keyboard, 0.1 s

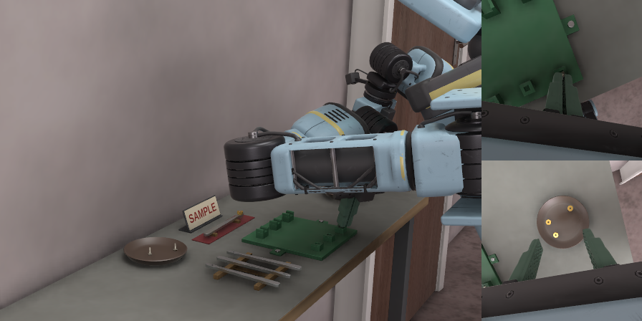R 276 452 1737, -24 95 17, 60 1 80, 60. L 218 531 1483, -14 94 31, 91 0 42, 2. Base. Camera 570, 1 27 96, 100 -3 0

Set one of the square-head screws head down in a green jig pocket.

L> f2 z2
